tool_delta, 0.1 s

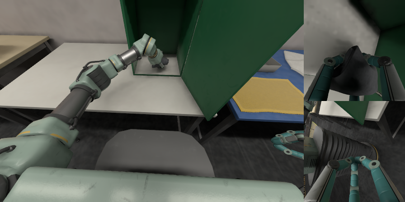R 405 338 92, -75 64 17, 62 77 -14, 0, tips 0 -7 146, 7 5 147, -7 4 147. L 54 394 642, 34 74 58, 37 -67 64, 21, tips 0 23 146, 14 -8 146, -14 -8 146. Base. Head 3 52. Camera 1278, 0 79 61, 100 0 0

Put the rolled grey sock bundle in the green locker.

R500500500500500500501t500504498i496498498m504497497 L501508532499500500498t500499500i500500500m501501500 B500500500
